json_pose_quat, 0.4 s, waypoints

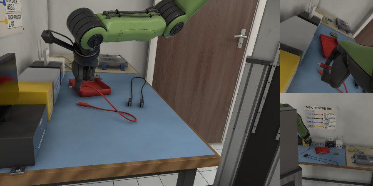R 355 -555 62, 0 -15 -99, -84 -54 9, 0, tips 17 35 106, 18 56 109, 6 45 63, -10 43 56. Base. Camera 797 -135 268, -85 -41 -33, -47 88 10
{"arm": {"position": [0.355, -0.555, 0.062], "rotation": [0.068, 0.877, -0.475, 0.035], "gripper": 0.000, "thumb": [0.017, 0.035, 0.106], "index": [0.018, 0.056, 0.109], "middle": [0.006, 0.045, 0.063], "ring": [-0.010, 0.043, 0.056]}, "base": [0.000, 0.000, 0.000]}

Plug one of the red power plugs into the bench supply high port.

{"arm": {"position": [0.355, -0.556, 0.101], "thumb": [0.018, 0.043, 0.103], "index": [0.020, 0.048, 0.104], "ring": [-0.010, 0.042, 0.056]}}
